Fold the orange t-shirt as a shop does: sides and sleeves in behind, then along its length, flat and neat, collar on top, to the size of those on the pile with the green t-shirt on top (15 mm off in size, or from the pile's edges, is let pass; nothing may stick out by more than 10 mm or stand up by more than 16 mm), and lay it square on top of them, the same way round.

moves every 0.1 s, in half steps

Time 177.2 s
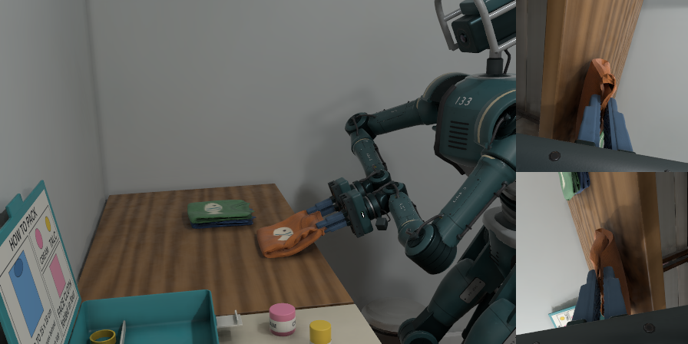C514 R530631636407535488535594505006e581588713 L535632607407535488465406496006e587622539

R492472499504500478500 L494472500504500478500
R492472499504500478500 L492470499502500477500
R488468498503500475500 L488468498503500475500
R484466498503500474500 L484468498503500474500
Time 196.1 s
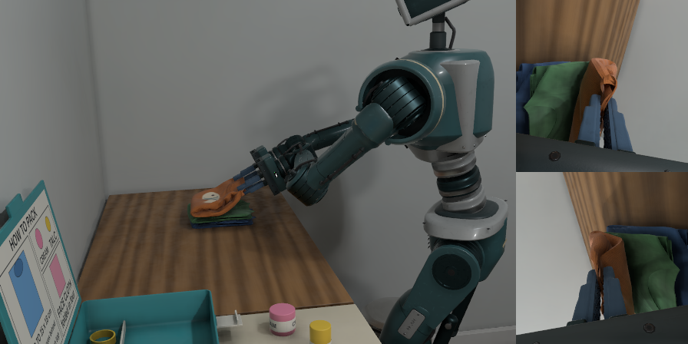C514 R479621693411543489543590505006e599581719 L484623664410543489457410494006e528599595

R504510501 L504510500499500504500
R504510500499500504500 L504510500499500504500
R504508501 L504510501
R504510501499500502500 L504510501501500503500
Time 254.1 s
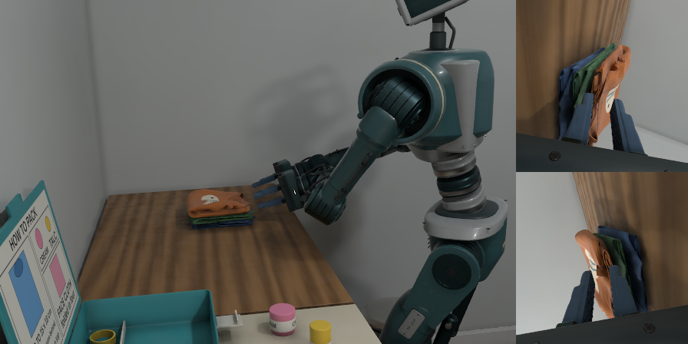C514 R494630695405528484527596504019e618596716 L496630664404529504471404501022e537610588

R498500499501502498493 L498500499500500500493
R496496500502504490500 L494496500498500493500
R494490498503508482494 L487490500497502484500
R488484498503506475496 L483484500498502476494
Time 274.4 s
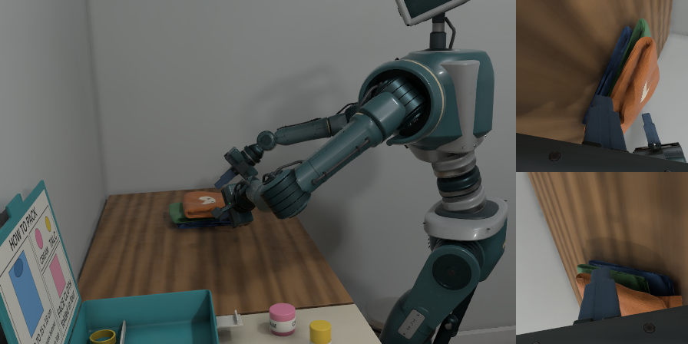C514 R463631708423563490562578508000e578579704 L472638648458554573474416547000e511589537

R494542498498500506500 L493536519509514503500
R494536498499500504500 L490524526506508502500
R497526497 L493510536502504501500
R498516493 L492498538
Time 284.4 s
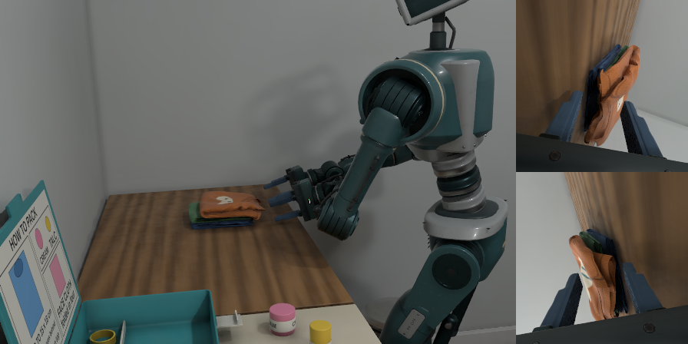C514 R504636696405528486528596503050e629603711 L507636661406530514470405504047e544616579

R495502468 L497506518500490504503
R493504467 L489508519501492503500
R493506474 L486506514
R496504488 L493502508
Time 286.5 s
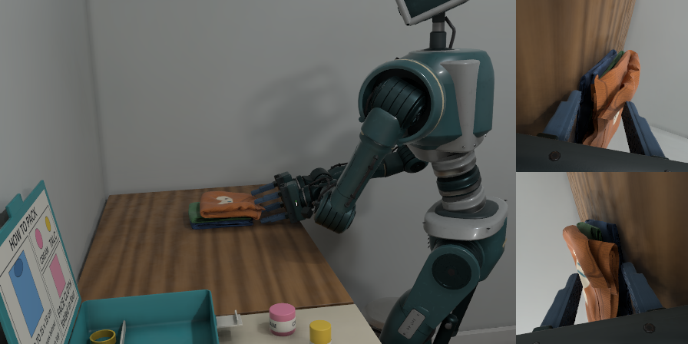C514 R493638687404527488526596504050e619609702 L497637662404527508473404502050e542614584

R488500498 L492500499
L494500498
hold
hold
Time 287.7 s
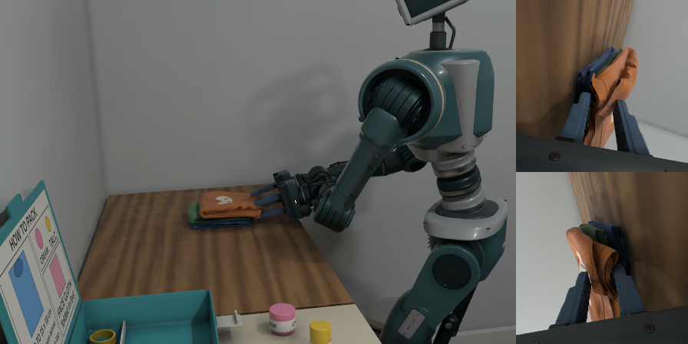C514 R493636689404527488527596504029e619609703 L497636663404527508473404502029e542613584

R504494508500500500493 L504498506500500500493
R504496508 L504498506
R505496508500500500493 L502500505500500500493
R504498506 L503500503
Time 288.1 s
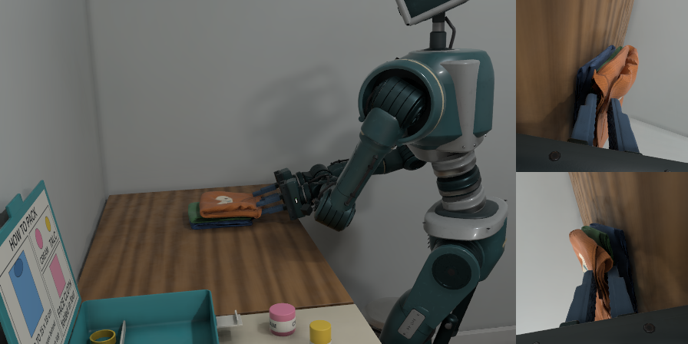C514 R494636690404527488527596504015e620608704 L497636665404527508473404502015e543613586

R503500503500500500494 L503500503500500500494
R504500501 L504502501
R504500501500500500497 L502502501500500500497
L502502501
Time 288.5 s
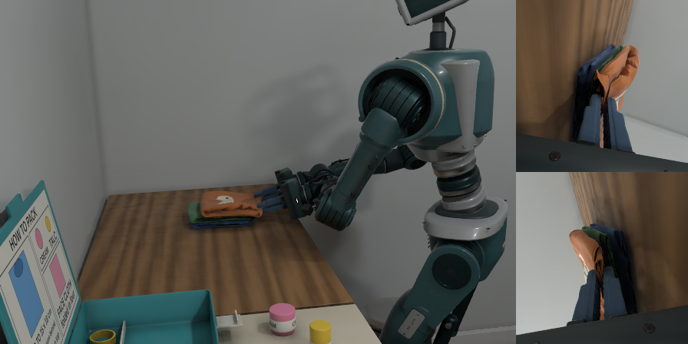C514 R494635690404527488527596504006e621607705 L498636665404527508473404502006e543613586

hold
hold
R500500500500500500497 L503502499499500497497
R500500500500500500504 L503502499499500497504
hold
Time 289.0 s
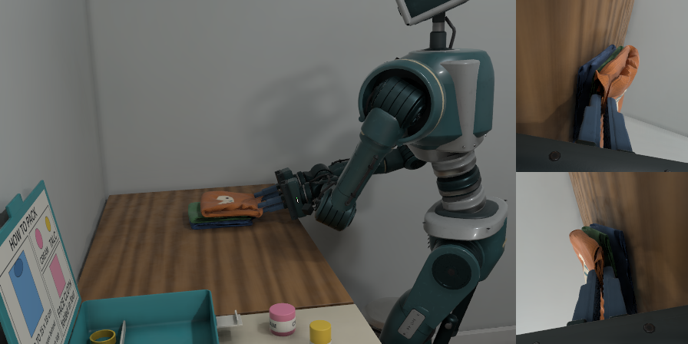C514 R494635690404527488527596504006e621607705 L498636665404527507473404502006e543613586

L500502500
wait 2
R500486500499500497500 L502488501501500498500
R500470500500500494500 L502472501500500494500
R500462500501498492500e500490513 L500464500501500492500
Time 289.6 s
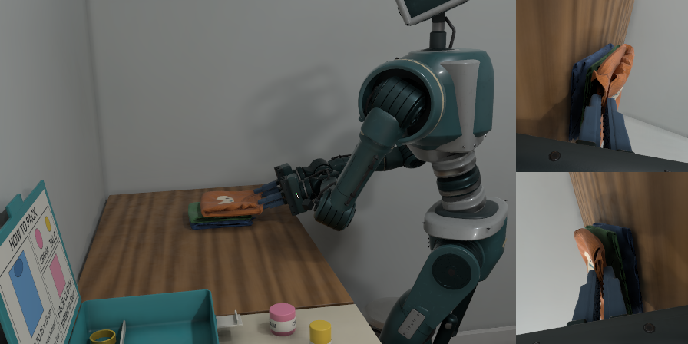C514 R494631691405530488530595504006e621607706 L498632665405531508470405502005e543613586

R498464499502498490500e495488513 L498462499502498490500e485492501
R494464500502498488500 L494462500500498487500
R489462502501500485500 L489462502501498485500
R485462501503498482500 L487462501502498484500
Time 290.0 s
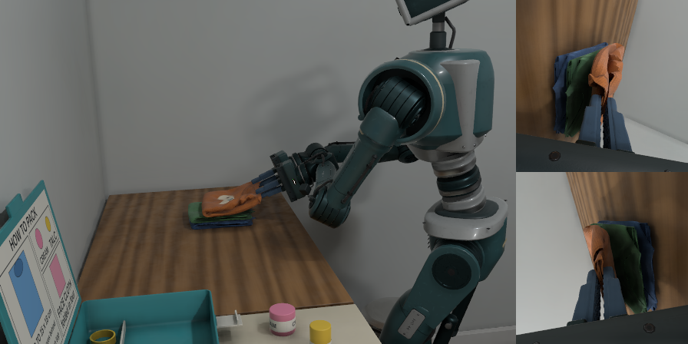C514 R493623691409539488539592505006e618603709 L497624665408540507460408501005e540611587

R483460500503498482500 L485458501502498484500
R481458499501498479500 L480456501503500482500
R477456498501498479500 L478456501503498480500
R473456498503500480500 L475454499503498480500
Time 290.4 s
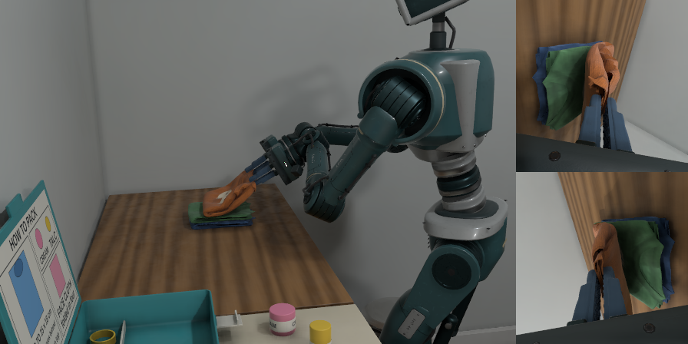C514 R488614690416552487552585507006e609596713 L492615665415552507447415499005e537609589

R471458498503500482500 L473456498503498482500
R467456498502500484500 L467456496502500484500
R463456497501500485500 L463458497501500485500
R458460497502500488500 L456460497502500488500
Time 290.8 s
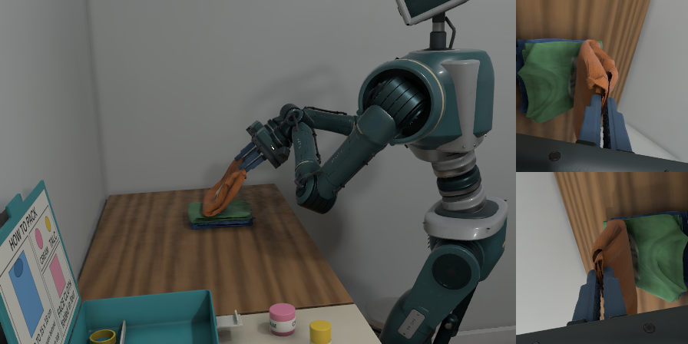C514 R480605690423562488561578508006e596588713 L485605664422562507438422497005e532604592

R454462498502500490500 L455462496502500490500
R452464497500500494500 L451464495
R450468496501500496500 L450468496
R450472496 L450472496500500500500
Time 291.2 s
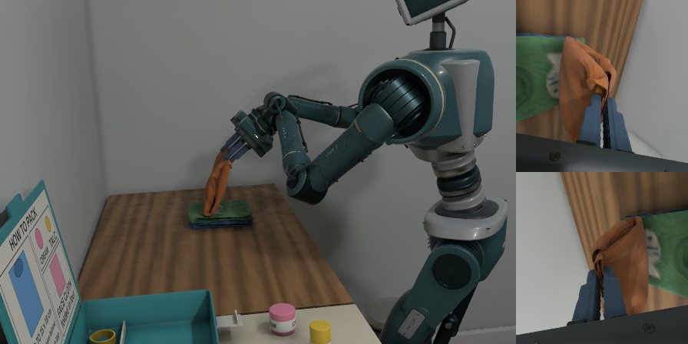C514 R470597689425566488565575509006e584580709 L474598664424565508435424497005e527599594

R451472495 L450474496
R453476495 L453476495
R454478498 L455478496
R458480497499500502500 L456482497
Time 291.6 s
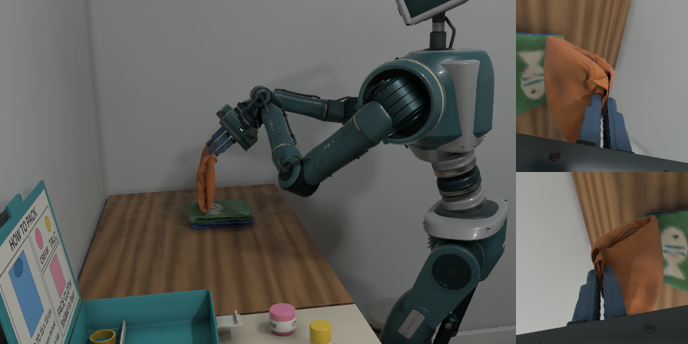C514 R460592688425566488565575509006e575574703 L464593663424565508435424497005e522594595

R458482497500500504500 L459482495501500503500
R458488497 L461486496
R461492496499500504500 L461494496500500504500
R463496495498502506500 L462498494500500506500
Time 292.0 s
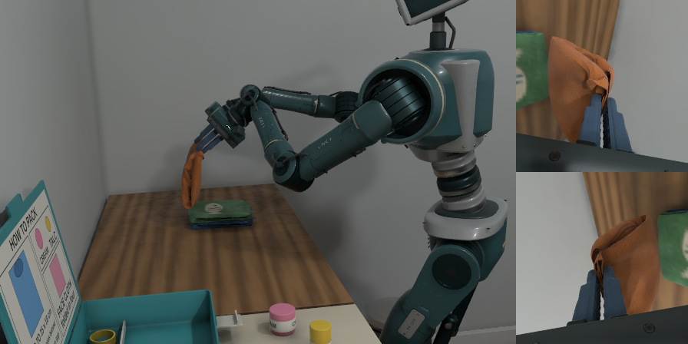C514 R451590687424563487563577509006e568568696 L455591662423563508437423497005e519591594

R465498498500502506500 L465500496498500506500
R477500498500500504500 L480500497499500504500
hold
L500500500
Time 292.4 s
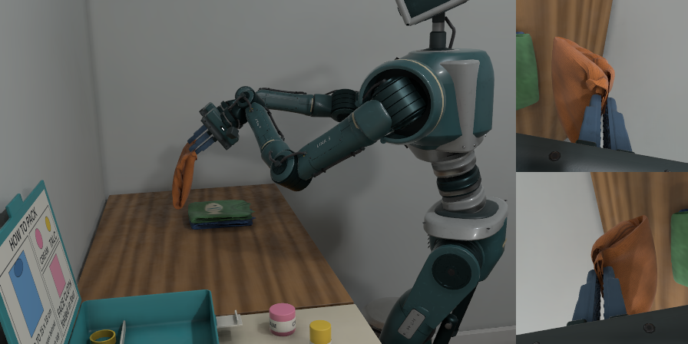C514 R447590687422561488561579509006e565566691 L452591661421561507439421497005e518590594

hold
hold
hold
hold
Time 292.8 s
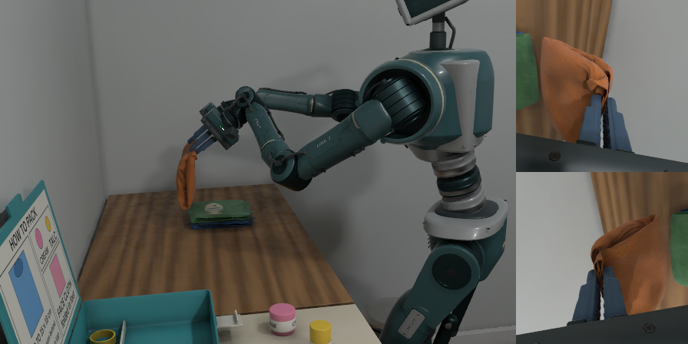C514 R447590687422561488561579509006e565566692 L451591661421561507439421497005e518590594

hold
hold
hold
hold
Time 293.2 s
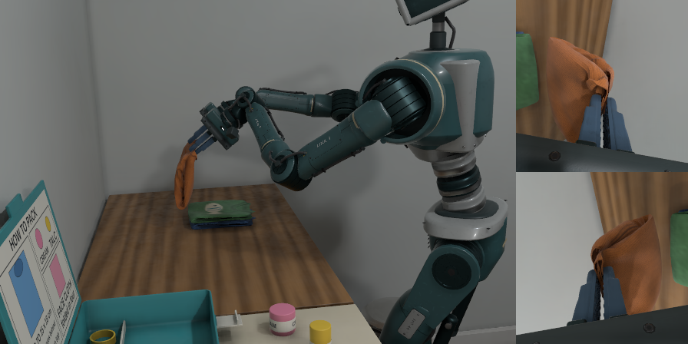C514 R447590687422561488561579509006e565566692 L451591661421561507439421497005e518590594

hold
hold
hold
hold
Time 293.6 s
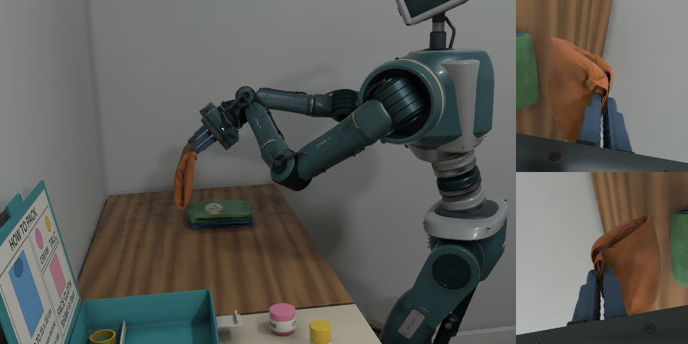C514 R447590687422561488561579509006e565566692 L451591661421561507439421497005e518590594

hold
hold
hold
hold
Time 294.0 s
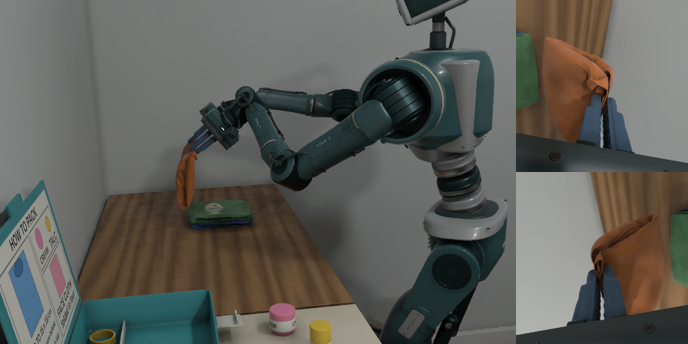C514 R447590687422561488561579509006e565566692 L452591661421561507439421497005e518590594

hold
hold
hold
hold
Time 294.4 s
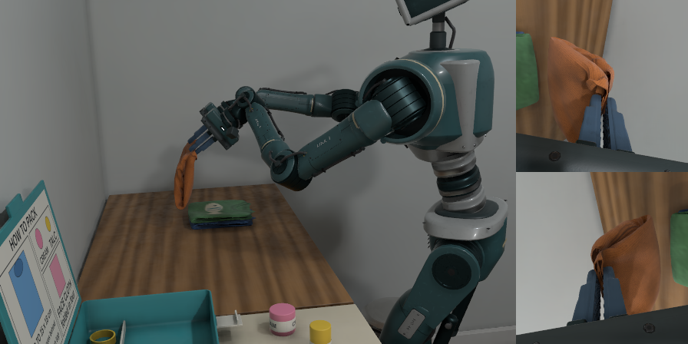C514 R447590687422561488561579509006e565566692 L452591661421561507439421497005e518590594

R500514500 L500514500
R500528500 L502528501
R500534500 L502534501
R504530500 L504530500
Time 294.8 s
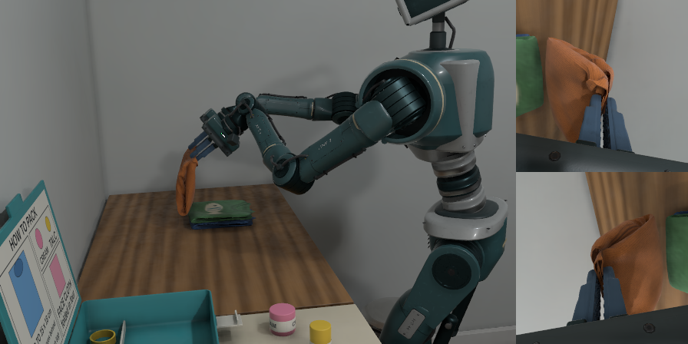C514 R447596687422561488561579509006e565568691 L452597661421561507439421497005e519592593

R515528499 L513526500
R525524503 L523526502
R532524506 L532522506
R537522505 L538522506
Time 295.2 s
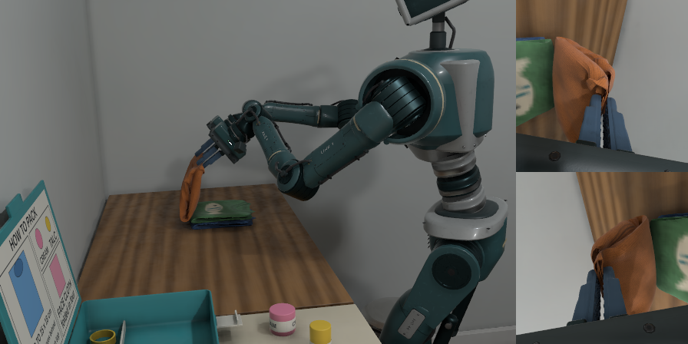C514 R453601687422561488561579509006e570574695 L457602662421561507439421497005e522596592

R541520505499500502500 L541520505499500502500
R544520503499500504500 L543520505499500504500
R543522505499500504500 L543522505499500504500
R541524505500500506500 L541524505500500506500
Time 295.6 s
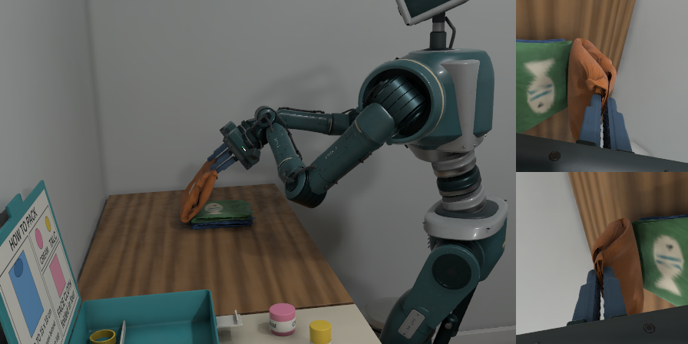C514 R462606689420559488558581508006e579582702 L467607663419559507441419498005e526600591

R541528505499500508500 L539526504498500510500
R539530504498500512500 L539528504498500512500
R537530503497498514500 L537532505498500512500
R533532504497498514500 L533534504499500515500
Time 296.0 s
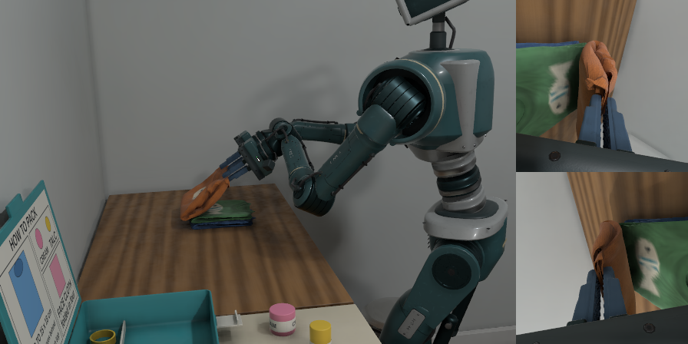C514 R470612689415551487551586508006e590591706 L475613664415552506448414499005e531605589

R531534503499500515500 L531534503499500515500
R527534502499500515500 L527536502499500515500
R523534502497500514500 L523534502497500514500e509510493
R520534503497500514500 L521534501497500514500
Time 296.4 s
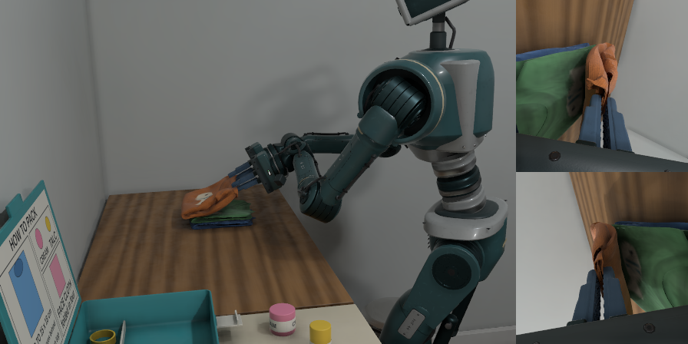C514 R476620690410542486542591506006e599597707 L480620665409542506458409500005e534608587

R518534503499500515500 L518532503498500512500
R516532502500500513500 L516532502498500510500
R515530501498500510500 L515532501498500510500
R513528500499500508500 L513530500499500508500
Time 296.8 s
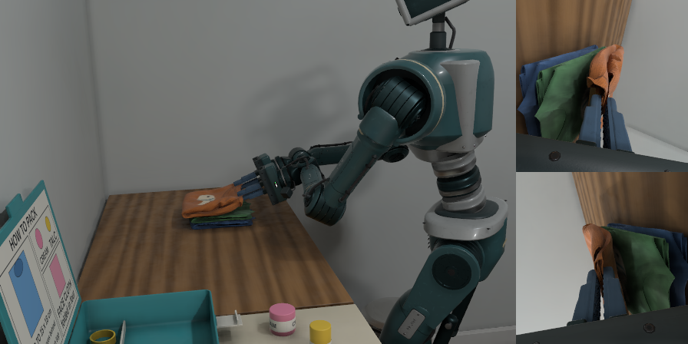C514 R479626690407534486534594506006e605601706 L484627665406534505466406501005e537610587

R510528502499500508500 L511528500499500508500
R510526502498500506500 L509526499500500506500
R506518500499500504500 L506516500
hold
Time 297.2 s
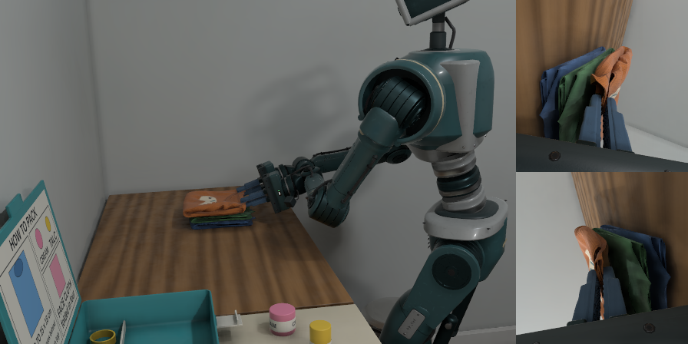C514 R481631691406530485530595505006e607602706 L486632665405531505469405501005e539611587

L500500500
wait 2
L500500500499500502500
hold
R502500501 L504500501
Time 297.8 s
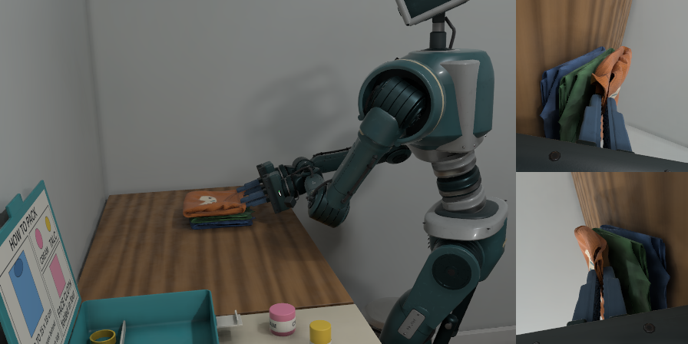C514 R481631691406530485530595505006e607602706 L486632665405531505469405502005e539611587

R506502500 L506500502
R508502501 L508502501
R510502502 L508502501
R510502502 L510502502
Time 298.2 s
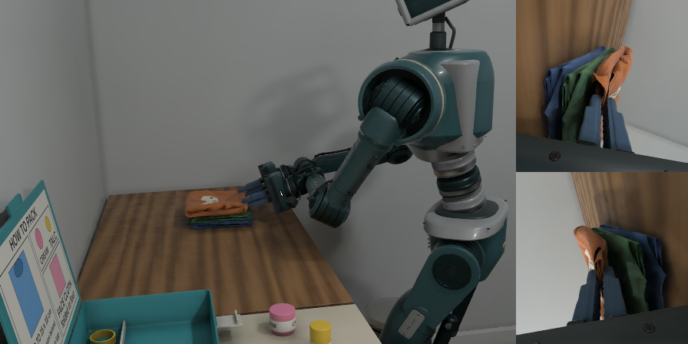C514 R483631691406530485530595505006e608603706 L487632665405531505469405502005e540611587

R508502501 L510502502
R506502500 L508504501
R506502500 L506502500
R504502501 L504502500
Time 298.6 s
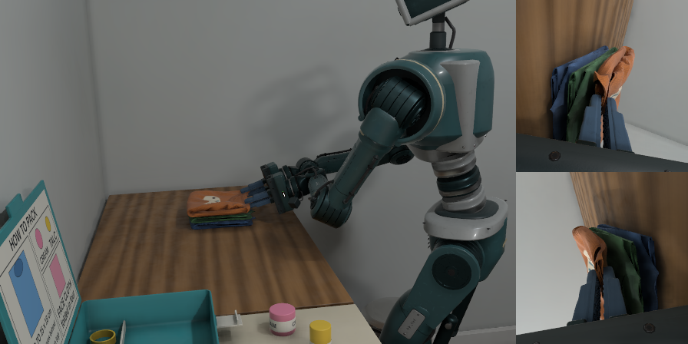C514 R484632691406530485530595505006e610603706 L489632665405531505469405502005e541612587

hold
hold
hold
hold
R500498500500500500515 L500498500500500500515
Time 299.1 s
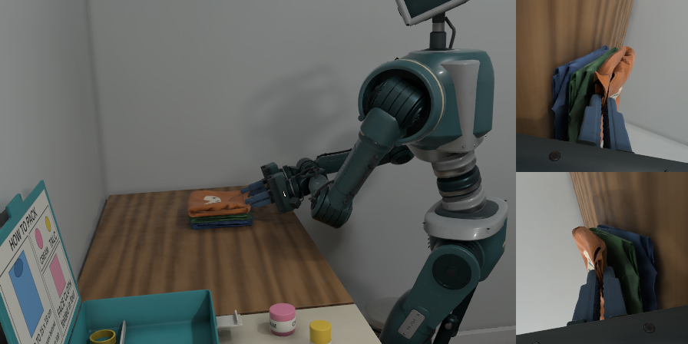C514 R484632691406530485530595505006e610603706 L489633665405531505469405502006e541612587

R500498500500500500514
R500498500 L500498500
R500498500 L500498500
hold
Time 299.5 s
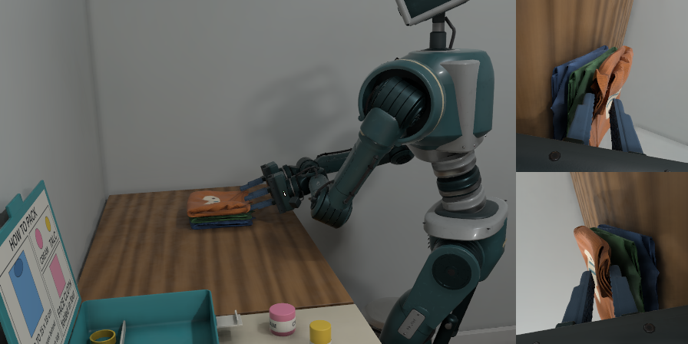C514 R484631691406530485530595505020e610603706 L489632665405531505469405502020e541612587

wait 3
R502500501
R504500501 L502500501
R508500501 L508500501
R515500501 L516500502
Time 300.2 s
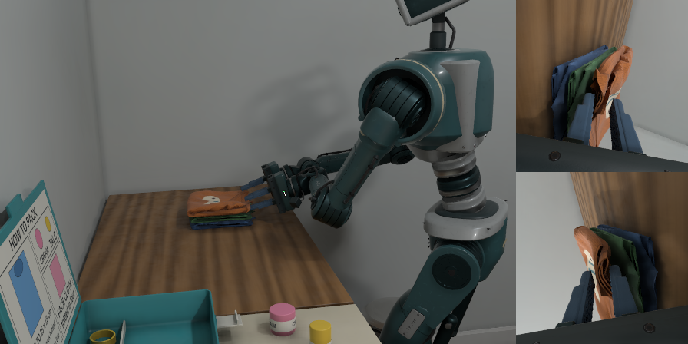C514 R485631691406530485530595505020e611603707 L490632665405531505469405502020e541612587

R521500501 L520500503
R525500503 L525500503
R526498503 L526498503
R529496502 L528496504
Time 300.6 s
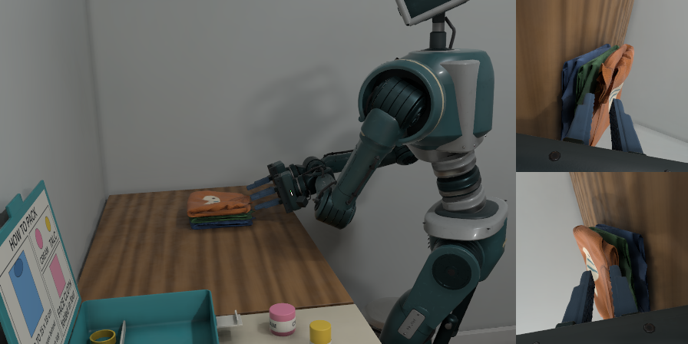C514 R490631692406530486530595505020e616604708 L495632666405531505469405502020e543613588

R529494502 L528494504
R526494503 L528494504
R520494503 L521494501
R515496501 L515496501
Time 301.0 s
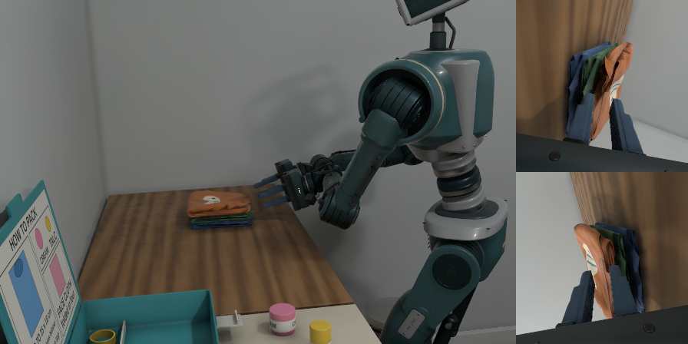C514 R496630692406530485530595505020e622605709 L500631667405531505469405502020e546613589

hold
hold
hold
R499486504501502492503 L494486498500502494493
